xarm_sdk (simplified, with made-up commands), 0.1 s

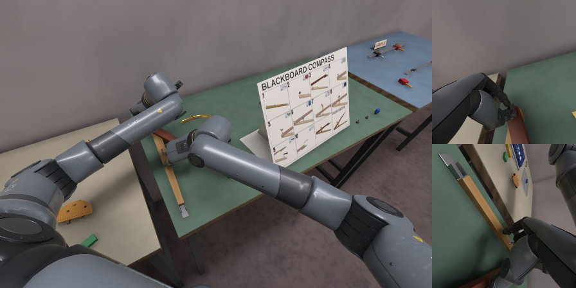R 476 271 37, 49 26 -83, -56 83 -7, 70, tips 17 -13 122, 29 105 124, 6 44 75, -13 40 67. L 569 441 56, 1 1 -100, -13 -99 -1, 0, tips 18 -37 122, 25 -58 124, 6 -44 74, -13 -40 66. Base. Head 19 49. Camera 122 24 570, 62 22 -75, 33 -94 0
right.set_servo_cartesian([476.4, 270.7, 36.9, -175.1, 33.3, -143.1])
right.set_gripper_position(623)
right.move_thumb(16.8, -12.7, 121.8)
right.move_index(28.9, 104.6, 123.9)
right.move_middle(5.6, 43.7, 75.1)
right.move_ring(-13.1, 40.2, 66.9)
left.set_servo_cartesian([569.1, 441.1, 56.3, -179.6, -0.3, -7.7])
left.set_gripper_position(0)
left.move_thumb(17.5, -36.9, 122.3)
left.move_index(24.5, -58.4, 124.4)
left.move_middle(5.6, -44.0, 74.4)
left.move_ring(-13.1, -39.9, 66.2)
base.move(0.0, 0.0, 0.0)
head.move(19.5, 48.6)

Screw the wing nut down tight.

right.set_servo_cartesian([477.2, 269.5, 27.5, -174.8, 32.6, -143.1])
right.set_gripper_position(492)
right.move_thumb(23.8, -5.5, 123.9)
right.move_index(29.0, 102.4, 124.7)
right.move_middle(5.6, 43.7, 75.4)
right.move_ring(-13.1, 40.2, 67.3)
left.set_servo_cartesian([570.7, 442.7, 52.1, -179.9, 0.1, -23.2])
left.set_gripper_position(76)
left.move_thumb(17.0, -28.5, 124.8)
left.move_index(24.5, -62.4, 125.4)
left.move_middle(5.6, -44.1, 75.3)
left.move_ring(-13.1, -40.1, 67.1)
